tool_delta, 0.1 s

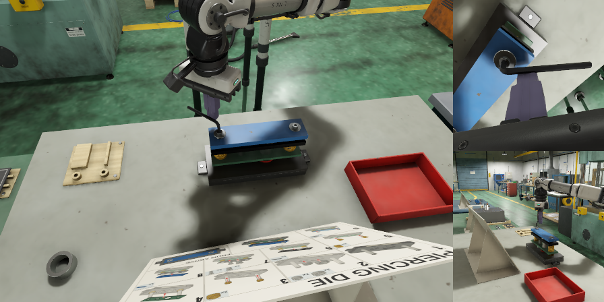R -33 402 422, 1 100 0, -87 1 49, 0. Base. Camera 568, 0 78 62, 100 1 0

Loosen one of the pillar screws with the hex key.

R543495500500500512501
